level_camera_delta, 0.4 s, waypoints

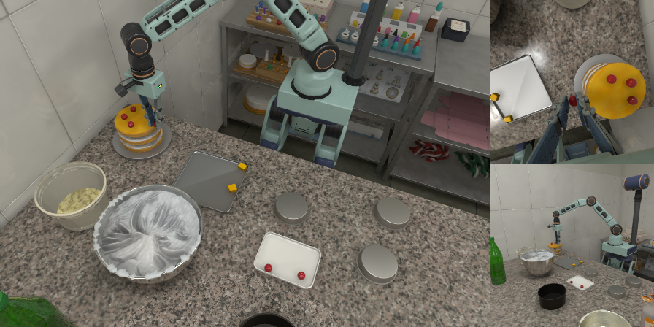R -260 755 814, 1 100 0, -90 1 43, 18. Base. Camera 1784, 3 76 65, 100 -3 0

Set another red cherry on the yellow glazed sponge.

R451510544500502500499 B500500500
